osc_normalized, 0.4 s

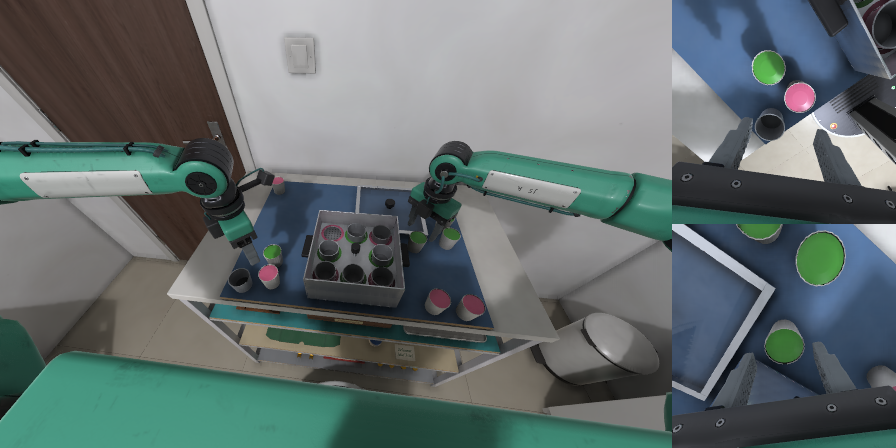R 567 -183 99, -1 0 -100, -71 -70 0, 62. L 411 240 160, 1 -1 -100, -75 -67 0, 67. Base. Camera 134 9 567, 67 7 -74, 11 -99 0

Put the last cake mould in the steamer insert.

[-0.001, 0.003, 0.001, 0.000, 0.000, 0.000, -0.12, -0.109, 0.253, -0.293, 0.011, -0.003, 0.069, -0.22, 0.000, 0.000, 0.000]
